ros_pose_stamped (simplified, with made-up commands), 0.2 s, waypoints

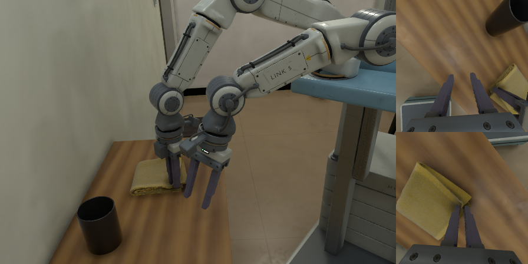R 732 -403 857, -1 -5 -100, 15 99 -5, 11. L 792 -260 912, 22 -19 -96, 12 -97 22, 38. Camera 1176 138 1363, -63 -62 -46, -67 74 -7
right_pose: {position: {x: 0.7323, y: -0.4030, z: 0.8566}, orientation: {x: -0.075, y: -0.997, z: 0.027, w: 0.003}}
right_gripper: {position: 0.0106}
left_pose: {position: {x: 0.7918, y: -0.2597, z: 0.9116}, orientation: {x: 0.986, y: 0.069, z: 0.105, w: 0.105}}
left_gripper: {position: 0.0384}

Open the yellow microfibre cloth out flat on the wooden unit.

right_pose: {position: {x: 0.7317, y: -0.4052, z: 0.8570}, orientation: {x: -0.076, y: -0.997, z: 0.027, w: 0.003}}
right_gripper: {position: 0.0075}
